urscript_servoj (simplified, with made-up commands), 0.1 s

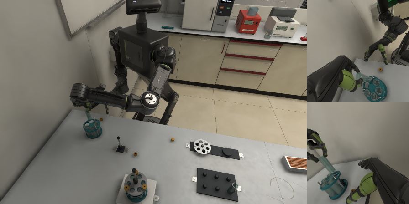R joints -5 9 -53 115 -68 -65 136, 414 -6 56, 79 48 -37, 56 -81 16, 96, tips 15 -12 123, 21 106 124, 4 106 125, -13 107 122, -28 104 102. L joints 74 26 -61 79 102 -86 -54, 498 57 174, 0 -1 -100, 22 98 -1, 9, tips 14 -31 124, 15 -65 125, 6 -45 63, -10 -43 56, -22 -42 51. Torso joints 450. Base. Camera 726 740 824, -54 -49 -69, -68 73 1
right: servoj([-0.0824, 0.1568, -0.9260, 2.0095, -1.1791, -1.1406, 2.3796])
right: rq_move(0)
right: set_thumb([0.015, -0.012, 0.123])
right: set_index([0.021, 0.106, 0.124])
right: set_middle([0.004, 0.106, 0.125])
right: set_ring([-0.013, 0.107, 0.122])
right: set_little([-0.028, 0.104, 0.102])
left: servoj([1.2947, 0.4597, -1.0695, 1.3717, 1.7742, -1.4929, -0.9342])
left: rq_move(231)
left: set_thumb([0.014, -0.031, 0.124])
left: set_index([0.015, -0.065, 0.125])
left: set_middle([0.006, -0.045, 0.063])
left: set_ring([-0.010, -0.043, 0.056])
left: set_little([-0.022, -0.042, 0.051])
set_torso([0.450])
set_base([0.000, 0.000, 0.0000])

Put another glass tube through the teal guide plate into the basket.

left: servoj([1.2692, 0.4666, -1.0733, 1.3816, 1.7619, -1.4770, -0.9444])
left: rq_move(255)
left: set_thumb([0.015, -0.042, 0.121])
left: set_index([0.017, -0.055, 0.122])
left: set_ring([-0.010, -0.044, 0.056])
left: set_little([-0.021, -0.042, 0.051])
set_base([0.000, 0.000, -0.0002])
